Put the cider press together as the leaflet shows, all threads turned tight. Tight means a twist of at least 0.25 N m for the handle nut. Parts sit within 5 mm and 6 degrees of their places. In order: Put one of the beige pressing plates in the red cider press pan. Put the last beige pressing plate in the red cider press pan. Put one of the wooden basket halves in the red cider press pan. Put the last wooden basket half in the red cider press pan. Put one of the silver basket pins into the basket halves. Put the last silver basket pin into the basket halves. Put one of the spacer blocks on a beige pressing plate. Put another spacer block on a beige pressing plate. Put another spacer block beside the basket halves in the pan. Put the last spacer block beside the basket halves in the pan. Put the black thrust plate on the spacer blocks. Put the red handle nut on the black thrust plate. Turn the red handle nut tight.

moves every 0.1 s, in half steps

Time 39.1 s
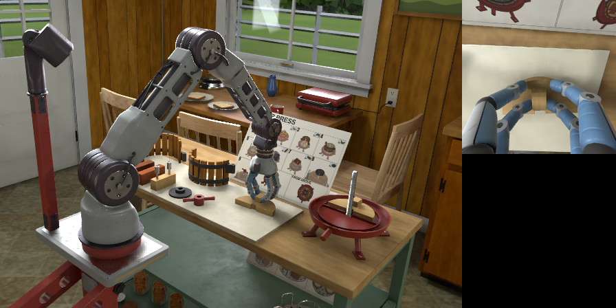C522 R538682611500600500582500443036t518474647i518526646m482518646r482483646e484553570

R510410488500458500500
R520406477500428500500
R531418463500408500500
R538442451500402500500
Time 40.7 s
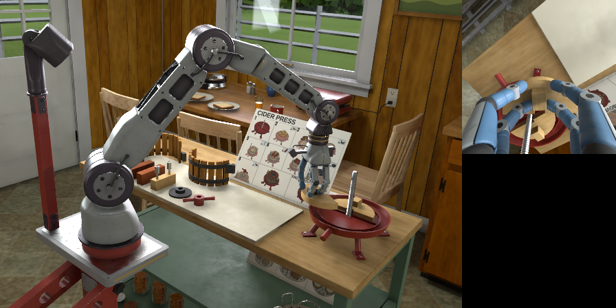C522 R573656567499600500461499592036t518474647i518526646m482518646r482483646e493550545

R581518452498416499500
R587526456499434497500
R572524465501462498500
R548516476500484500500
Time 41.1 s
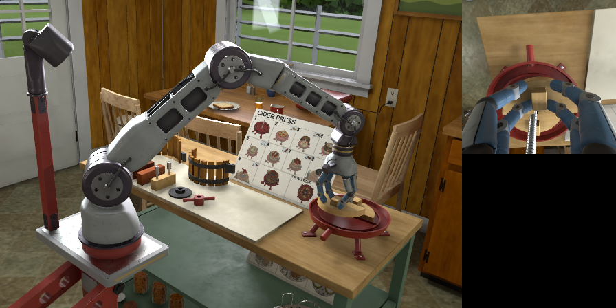C522 R589660558499600500424499565036t518474647i518526646m482518646r482483646e505560542

R524508489
R509502496
R502498501499502497500
hold
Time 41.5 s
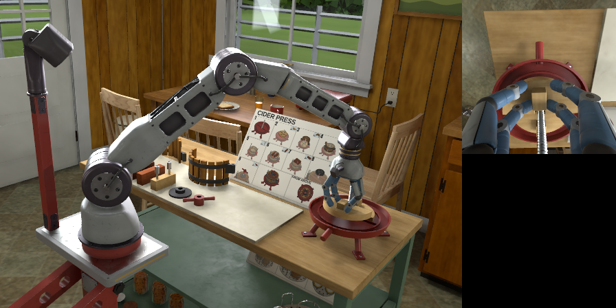C522 R593661556499600500423499563036t518474647i518526646m482518646r482483646e507562542

hold
hold
R501508506
R501518513499502502500
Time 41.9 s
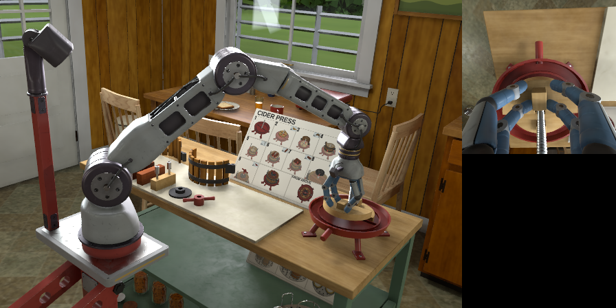C522 R593662557499600499423500564036t518474647i518526646m482518646r482483646e507562542

R505526515
R507528512
R506524506
R504516505
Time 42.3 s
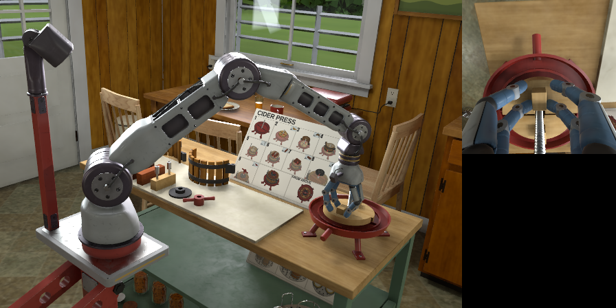C522 R594667559498600499424500564036t518474647i518526646m482518646r482483646e510566544

R502510504
R502506504
R502502504
R502502501
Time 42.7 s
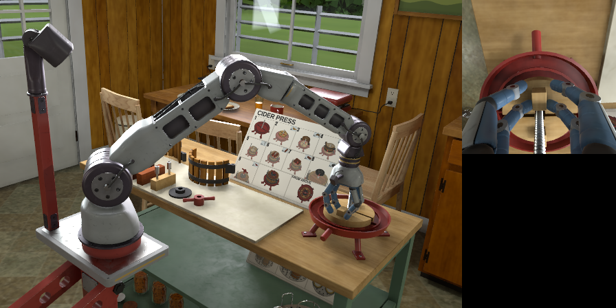C522 R594669560498600499424500564036t518474647i518526646m482518646r482483646e510567544

hold
hold
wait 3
Rm500510500r500490500
Rm500509499r500491499
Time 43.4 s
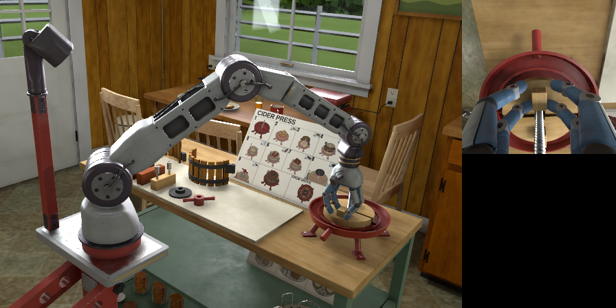C522 R594669560499600499423500564036t518474647i518526646m482518646r482483646e511567544

Rm500509499r500491499
Rm500507500r500493500
Rm500502501r500498501
Rm500499501
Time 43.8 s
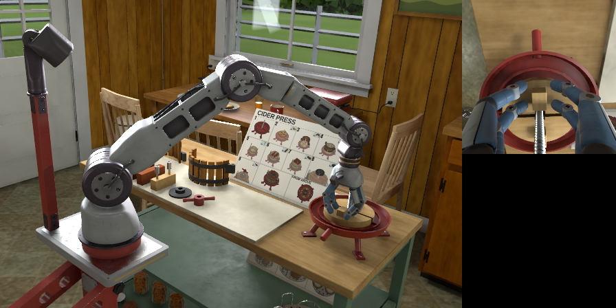C522 R594669560499600499424500564036t518474647i518526646m482528646r482473646e511567544

hold
hold
hold
R499476502t500504500i500497500m500498500r500502500
R494452506i500496500m500496500r500504500
